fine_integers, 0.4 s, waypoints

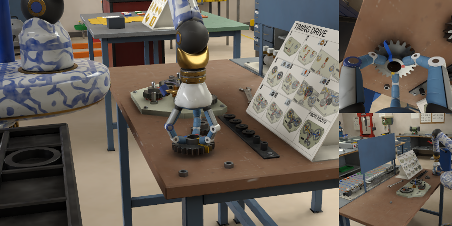R 388 -305 26, 0 -1 -100, 99 12 0, 36, tips 0 -29 133, 21 12 132, -21 12 132. Base. Camera 72 -1472 452, 21 94 -28, 97 -22 -3
38791,-30477,2586,20841,23426,-70,3556,0,-2880,13269,2121,1206,13192,-2099,1193,13195,0,0,0

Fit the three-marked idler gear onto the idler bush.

40504,-19347,6482,14787,27717,5,2063,0,-1604,12637,346,202,11989,-285,202,11897,0,-3,1
